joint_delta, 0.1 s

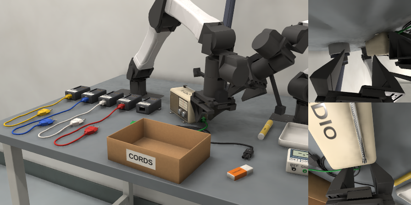R joints 61 41 72 71 89 10, 238 38 806, -5 -5 -100, -78 63 1, 40. L joints 44 -51 157 37 46 -66, 133 106 851, -17 -80 -57, 86 -41 32, 75. Camera 1121 368 1169, -83 -46 -32, -49 87 -1

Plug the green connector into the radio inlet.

R500500498503500500499
